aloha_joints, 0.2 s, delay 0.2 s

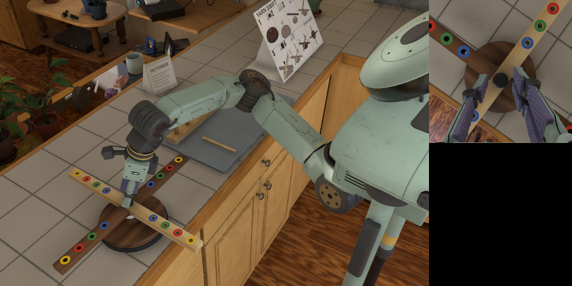R joints 11 111 -72 99 -82 90 49, 632 375 118, 26 23 -94, 68 -74 0, 39. Torso joints 619. Base. Camera -13 738 869, 52 -56 -64, -75 -66 -3
[0.195, 1.930, -1.263, 1.728, -1.433, 1.572, 0.860, 0.33, 0.619, 0.000, 0.000, 0.000]

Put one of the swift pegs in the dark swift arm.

[0.256, 1.963, -1.215, 1.719, -1.395, 1.609, 0.861, 0.33, 0.619, 0.000, 0.000, 0.000]
